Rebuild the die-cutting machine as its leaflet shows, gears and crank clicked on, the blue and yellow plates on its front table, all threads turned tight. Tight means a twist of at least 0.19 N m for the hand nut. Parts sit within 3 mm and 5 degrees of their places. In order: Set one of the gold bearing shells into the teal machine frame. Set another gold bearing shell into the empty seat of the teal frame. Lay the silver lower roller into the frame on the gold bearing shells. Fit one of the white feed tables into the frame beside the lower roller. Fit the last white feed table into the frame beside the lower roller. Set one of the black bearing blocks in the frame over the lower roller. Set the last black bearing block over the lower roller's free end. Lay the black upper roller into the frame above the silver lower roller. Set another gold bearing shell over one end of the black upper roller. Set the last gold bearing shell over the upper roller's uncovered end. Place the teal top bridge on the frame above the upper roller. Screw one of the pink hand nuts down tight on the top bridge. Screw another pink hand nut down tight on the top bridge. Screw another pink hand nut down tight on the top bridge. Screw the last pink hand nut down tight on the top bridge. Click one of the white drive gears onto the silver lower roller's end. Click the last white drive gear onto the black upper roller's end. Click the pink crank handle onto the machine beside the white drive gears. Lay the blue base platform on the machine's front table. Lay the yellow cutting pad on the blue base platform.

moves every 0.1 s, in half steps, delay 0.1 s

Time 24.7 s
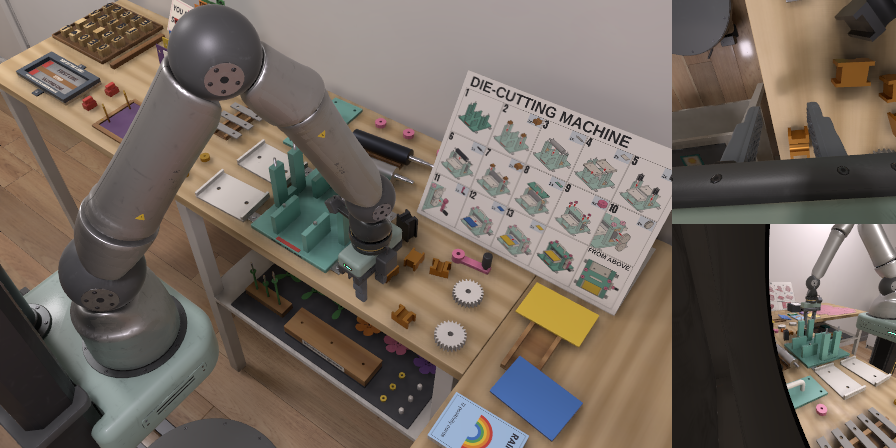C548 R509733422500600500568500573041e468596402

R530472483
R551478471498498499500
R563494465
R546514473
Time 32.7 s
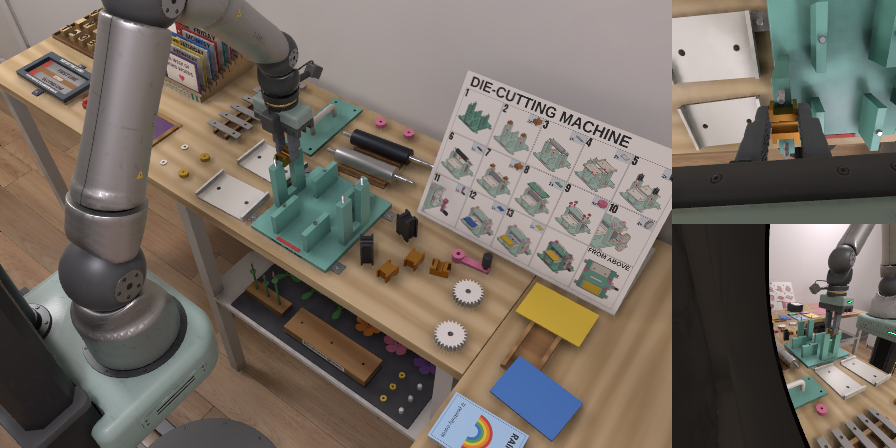C548 R470714492499600500578501438025e442593433

R498530499494500504500
R500526500489500510500
R499516497482500514500
R499512497482500516500
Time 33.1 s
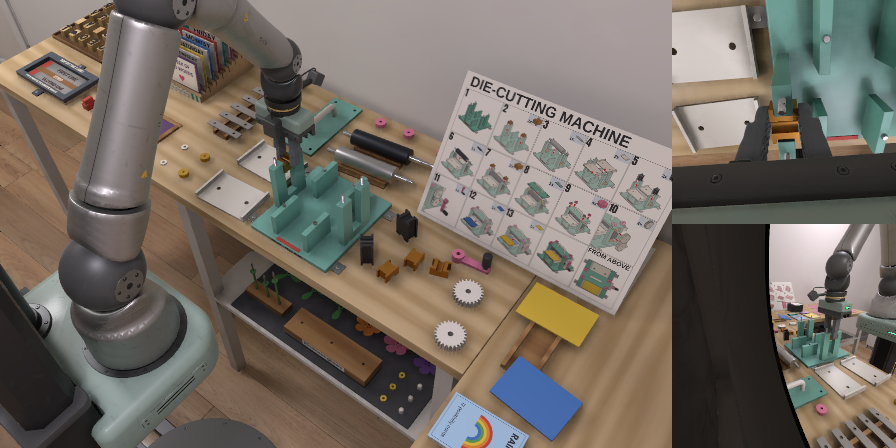C548 R470719492493600494578501438025e447598438

R498512499482498516500
R498512499482498516500
R498512499480500515500
R499512497480500515500
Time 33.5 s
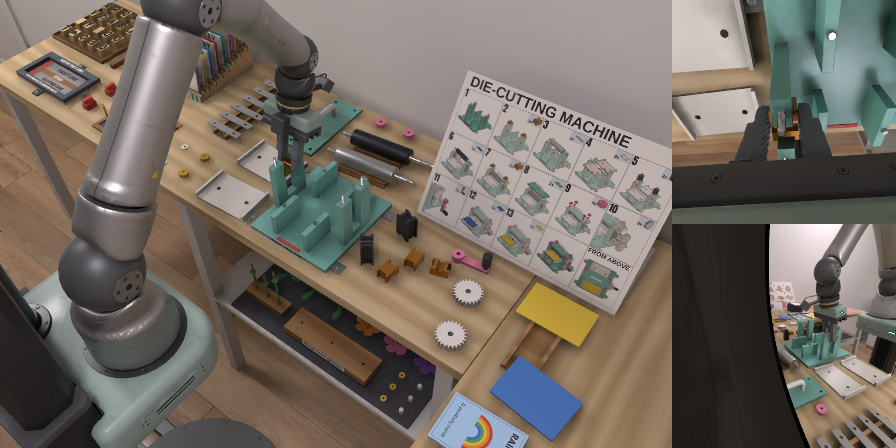C548 R470721492482596479578501438025e452605445

R499514497482500516500
R499514497482498516500
R498512499480498515500
R498512499480500515500
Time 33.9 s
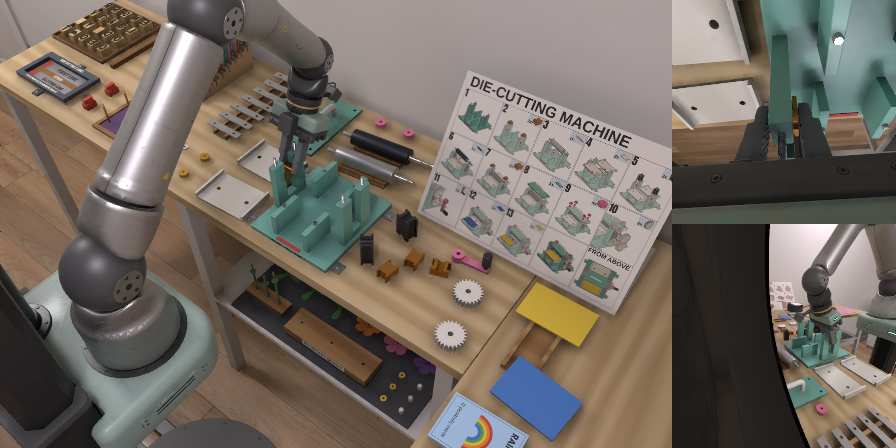C548 R470724491471589465579501438025e457614451

R498512499482500516500
R501512498482500516500
R501512498482500516500
R500516500482498514500
